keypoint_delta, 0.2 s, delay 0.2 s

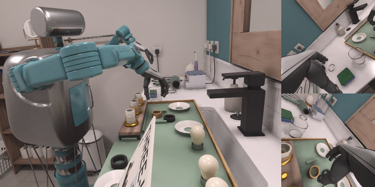R 45 247 800, 0 100 0, 92 1 38, 60, tips 15 9 125, 24 84 125, 6 84 125. L -3 141 1178, 0 100 0, -99 0 11, 96, tips 15 12 123, 21 -106 124, 4 -106 125. Base. Camera 368, -3 28 96, 100 9 0

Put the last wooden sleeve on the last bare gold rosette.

R499538500497501499505500502t500499500i500500500m500500500 L500500500
